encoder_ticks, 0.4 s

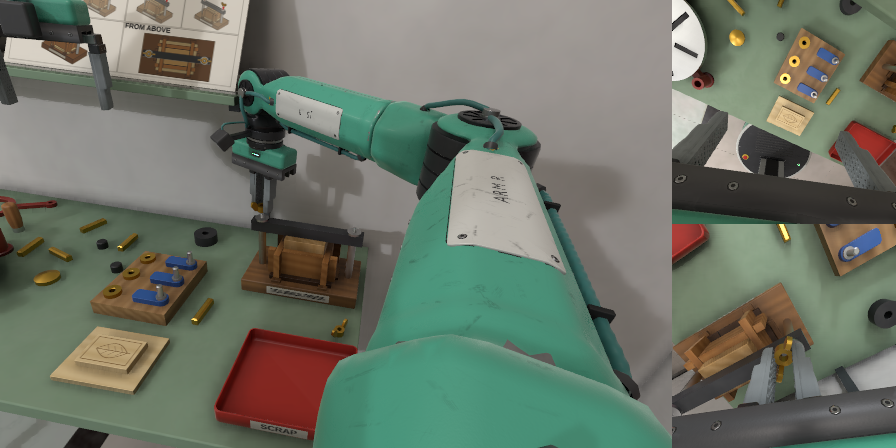R joints 92 32 -91 69 -87 88 -106, 736 -230 183, 2 4 -100, 60 80 4, 17. L joints 114 13 -100 64 113 -96 51, 684 47 374, 0 0 -100, 0 -100 0, 110. Torso joints 598. Camera 119 -240 503, 84 -19 -50, -17 -98 10
3094,2413,1016,2835,1054,3054,838,17,3351,2194,905,2781,3338,954,2626,110,598

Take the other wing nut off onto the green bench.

3040,2458,989,2989,1009,3003,1049,0,3350,2193,905,2779,3338,954,2624,110,598
